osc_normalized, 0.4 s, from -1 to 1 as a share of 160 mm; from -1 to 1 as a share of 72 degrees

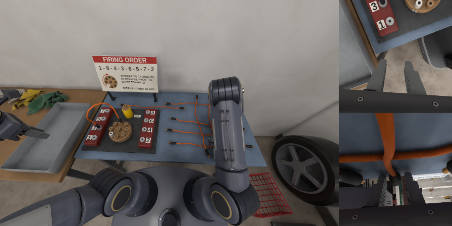R 255 -271 17, -74 0 -67, -1 -100 0, 28. L 218 499 312, 18 -9 -98, -43 -90 0, 28. Base. Head 3 53. Camera 46 5 700, 60 3 -80, 5 -100 0

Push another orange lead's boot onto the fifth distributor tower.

[-0.003, 0.001, 0.001, 0.000, 0.000, 0.000, 1.00, 0.000, 0.000, 0.000, 0.000, 0.000, 0.000, 0.49, 0.000, 0.000, 0.000, 0.000, 0.000]
